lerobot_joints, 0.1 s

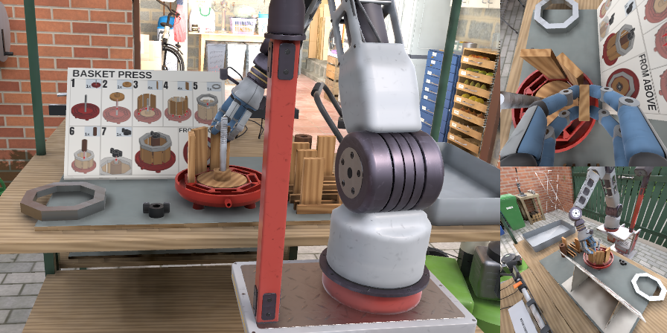R joints -7 27 106 43 52 -24, 811 197 157, 0 54 -84, 100 2 1, 7, tips 18 -10 145, 18 13 145, -18 12 146, -18 -11 146. Torso joints 404. Base. Camera -410 334 472, 94 -16 -31, -16 -99 5
{"j1.pos": -6.6, "j2.pos": 26.9, "j3.pos": 105.8, "j4.pos": 43.0, "j5.pos": 51.9, "j6.pos": -23.6, "grip.pos": 5, "thumb_x.pos": 18.3, "thumb_y.pos": -9.9, "thumb_z.pos": 145.5, "index_x.pos": 18.4, "index_y.pos": 13.1, "index_z.pos": 145.4, "middle_x.pos": -18.4, "middle_y.pos": 12.0, "middle_z.pos": 146.1, "ring_x.pos": -18.4, "ring_y.pos": -11.0, "ring_z.pos": 145.5, "t1.pos": 404.0, "forward.pos": 0.0, "left.pos": 0.0, "turn_left.pos": 0.0}

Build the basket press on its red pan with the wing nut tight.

{"j1.pos": -6.6, "j2.pos": 27.0, "j3.pos": 105.8, "j4.pos": 43.0, "j5.pos": 51.9, "j6.pos": -23.6, "grip.pos": 0, "thumb_x.pos": 18.3, "thumb_y.pos": -10.9, "thumb_z.pos": 145.5, "index_x.pos": 18.4, "index_y.pos": 12.1, "index_z.pos": 145.4, "middle_x.pos": -18.4, "middle_y.pos": 11.0, "middle_z.pos": 146.1, "ring_x.pos": -18.4, "ring_y.pos": -10.0, "ring_z.pos": 145.5, "t1.pos": 404.0, "forward.pos": 0.0, "left.pos": 0.2, "turn_left.pos": 0.0}
